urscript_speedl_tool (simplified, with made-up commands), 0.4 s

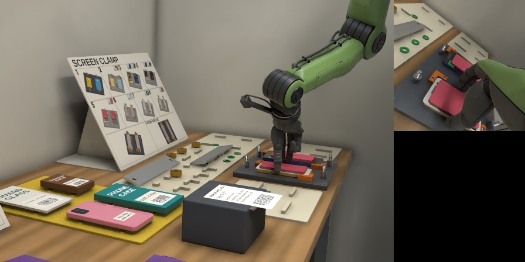R 216 308 1152, 2 100 3, 38 -3 92, 60, tips 15 9 125, 24 84 125, 7 84 125, -10 41 66. Base. Camera 345, 1 20 98, 100 -4 0

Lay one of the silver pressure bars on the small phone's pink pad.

speedl(in_tool([-0.002, 0.011, 0.001, 0.01, 0.02, 0.00]), a=5)
rq_move(97)
set_thumb([0.000, 0.000, 0.000])
set_index([0.000, 0.000, 0.000])
set_middle([0.000, 0.000, 0.000])
set_ring([0.000, 0.000, 0.000])
set_base([0.000, 0.000, 0.000])
